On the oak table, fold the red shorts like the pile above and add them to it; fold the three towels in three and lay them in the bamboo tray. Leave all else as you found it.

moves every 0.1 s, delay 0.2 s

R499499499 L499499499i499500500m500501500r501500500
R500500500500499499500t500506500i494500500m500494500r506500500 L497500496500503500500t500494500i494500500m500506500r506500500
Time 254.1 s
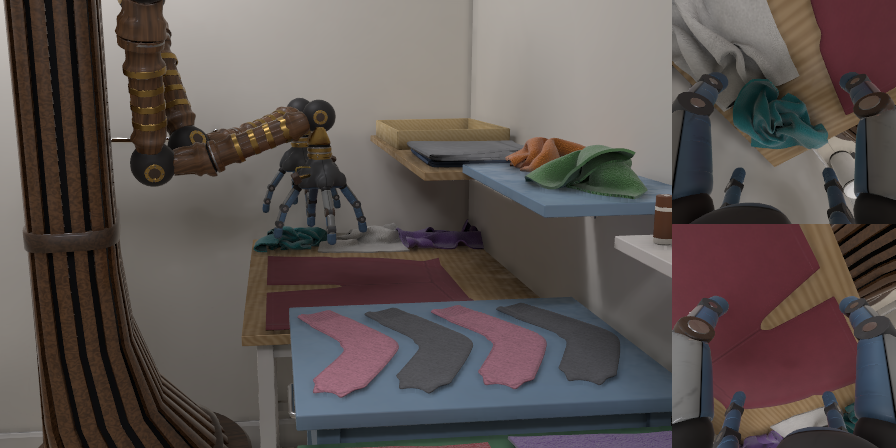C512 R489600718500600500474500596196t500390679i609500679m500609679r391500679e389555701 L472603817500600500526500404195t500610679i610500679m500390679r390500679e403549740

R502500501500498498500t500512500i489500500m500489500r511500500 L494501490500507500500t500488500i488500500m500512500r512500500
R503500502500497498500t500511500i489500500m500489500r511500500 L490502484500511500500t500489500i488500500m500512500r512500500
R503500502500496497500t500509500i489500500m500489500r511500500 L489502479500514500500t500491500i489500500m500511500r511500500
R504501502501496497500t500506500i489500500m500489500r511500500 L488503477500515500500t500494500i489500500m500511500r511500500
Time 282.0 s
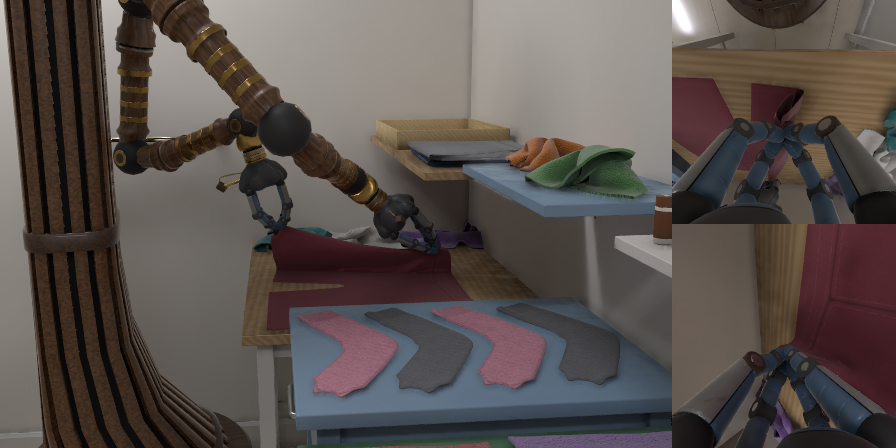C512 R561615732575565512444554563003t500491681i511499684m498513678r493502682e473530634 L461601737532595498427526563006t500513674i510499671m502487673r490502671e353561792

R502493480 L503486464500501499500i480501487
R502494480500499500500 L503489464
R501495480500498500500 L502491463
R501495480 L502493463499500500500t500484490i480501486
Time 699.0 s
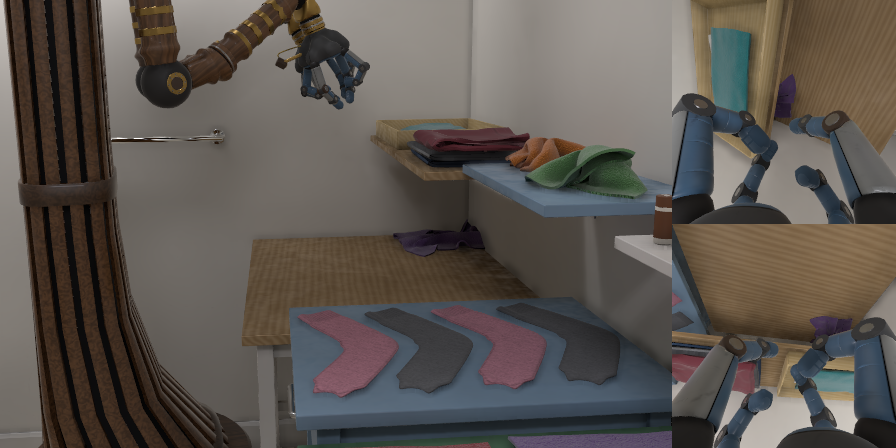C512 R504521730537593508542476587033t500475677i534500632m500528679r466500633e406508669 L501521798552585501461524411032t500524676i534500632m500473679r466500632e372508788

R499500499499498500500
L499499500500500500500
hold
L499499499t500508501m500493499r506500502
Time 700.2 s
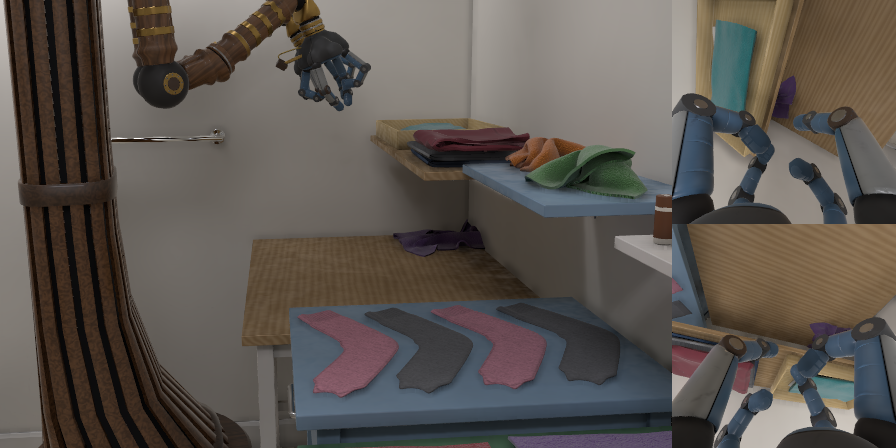C512 R504522729537593507537478590033t500475677i534500632m500528679r466500633e406508669 L501522797553585501466522409047t500532677i534500632m500465679r478500636e371508788

Lr506500501
Lr506500501
Lr506500501
Lr506500500
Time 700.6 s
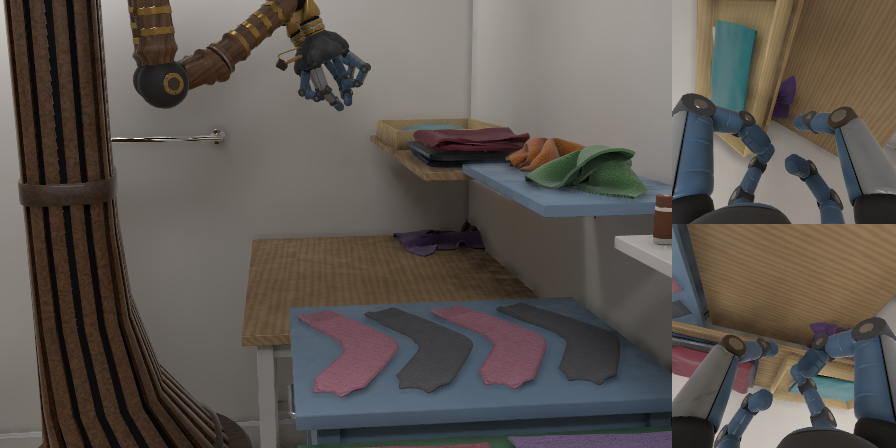C512 R504522729537593507537478590033t500475677i534500632m500528679r466500633e406508669 L501522797553585501466522409047t500532677i534500632m500465679r485500638e371508788

R499500499 Lr506500500
R499502499 L499502499r506500500
R499506499e501506501 L499506499r506500500e502506500
R499510499e502512501 L499510499r506500500e503512499
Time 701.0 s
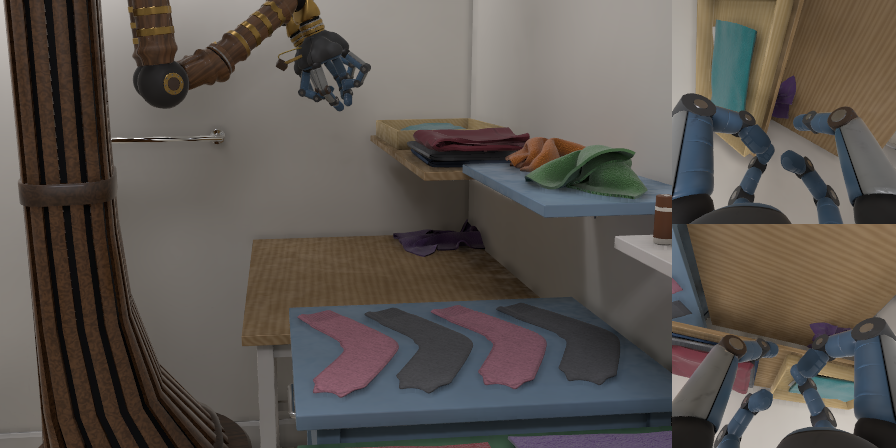C512 R504522729537593507537478590033t500475677i534500632m500528679r466500633e405508669 L501522797553585501466522409047t500532677i534500632m500465679r492500639e371508789

R499514499e503517500 L499514499r506500500e503517498
R499517500e502519500 L499517499r506500500e502519498
R499522500e500520500 L499522499r506500499e500521499
R499526499e498521499 L499525500r506500499e499520501
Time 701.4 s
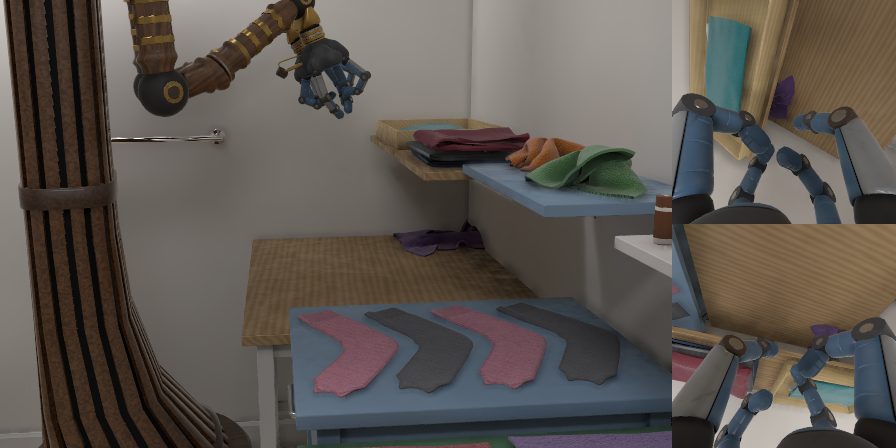C512 R504527729537593507537478590033t500475677i534500632m500528679r466500633e405512669 L501527797553585501466522409047t500532677i534500632m500465679r499500639e371512789

R498524499e498521499 L498524499r506500499e499520501
R498520499e500520500 L498520499r506500499e501521499
R499519499e502520501 L499519499r506500499e502521498
R499520499e502520501 L499519499r506500499e502521498
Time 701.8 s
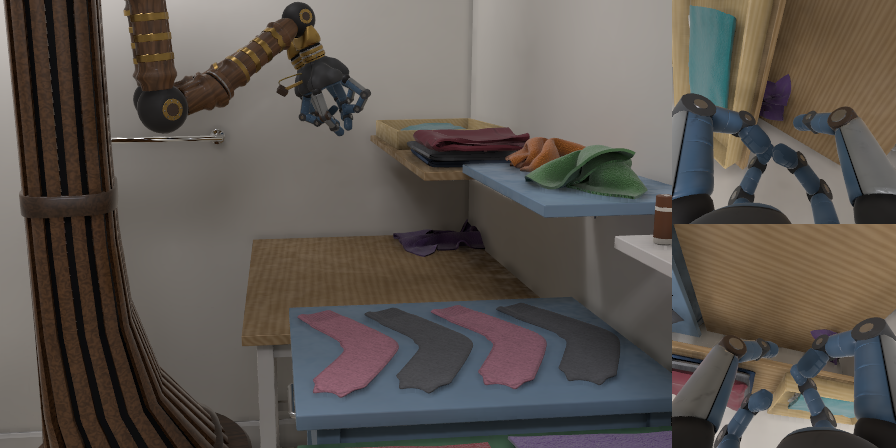C512 R504539729537593507537478590033t500475677i534500632m500528679r466500633e404523669 L501539797553585501466522409047t500532677i534500632m500465679r507500639e370523790

R499520499e502520500 L499520499r506500499e502521498
R499519500e502520500 L499519500r506500498e502521498
R499519500e502520500 L499520500r506500498e502520499
R499519499e502520500 L499519499t500501501r506500498e502520499
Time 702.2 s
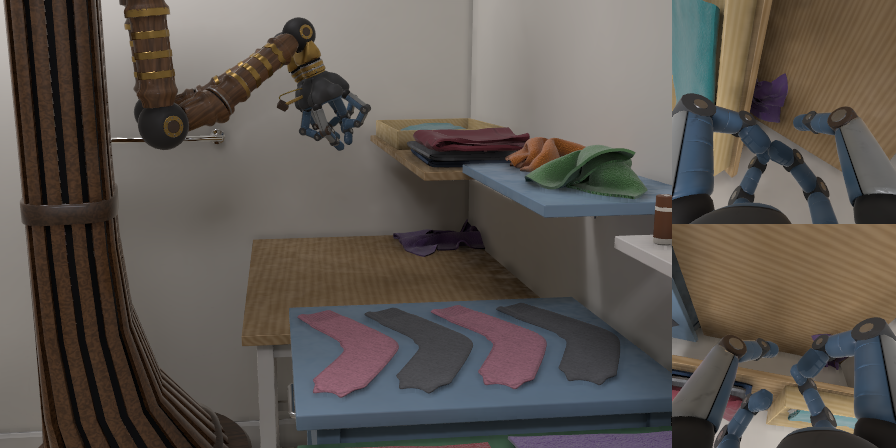C512 R504548729537593507537478590033t500475677i534500632m500528679r466500633e404532669 L501548797553585501466522409047t500532677i534500632m500465679r514500638e370532790

R499519499e502520501 L499518499r506500498e502520498
R499520499e501520501 L499519499t500501501r505500499e502520498
R499519499e502520500 L499520499t500501501r504500500e502520498
R499518500e502520500 L499519499t500501501r503500501e502520498
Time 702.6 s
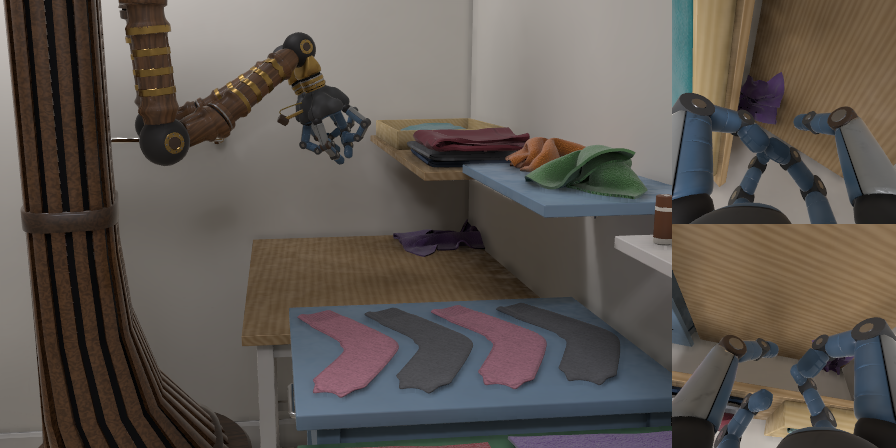C512 R504557729537593507537478590033t500475677i534500632m500528679r466500633e404541669 L501557797553585501466522409048t500533678i536500633m500465679r518500638e370541790

R499519500e501520500 L499519499t500501501r502500502e502520499
R499519499e502520500 L499518500r502500502e502520498
R499520499e501520500 L499519500e502520498
R499520499e501520500 L499519499e501520499
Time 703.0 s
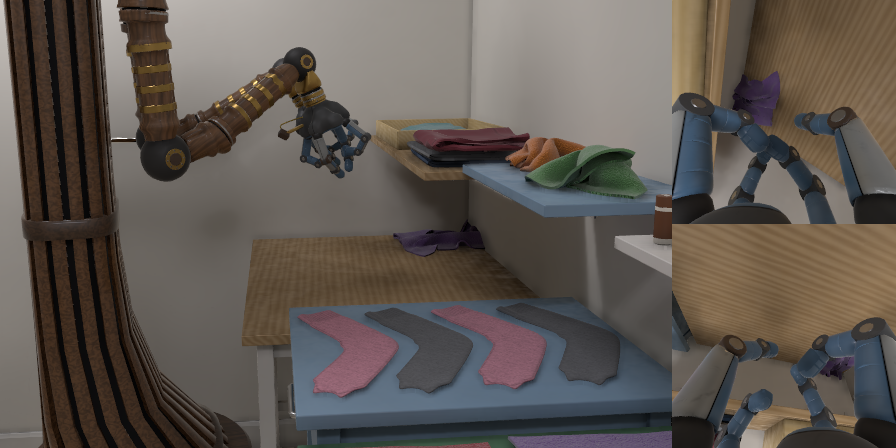C512 R504566729537593507537478590033t500475677i534500632m500528679r466500633e404550669 L501566797553585501466522409049t500534679i535500632m500465679r519500643e370550790

R499520499e501520500 L499520499e501520499
R499518500e502520501 L499519499e502520498
R499519499e502520501 L499519499e502520498
R499519499e502520500 L499519499e502520498
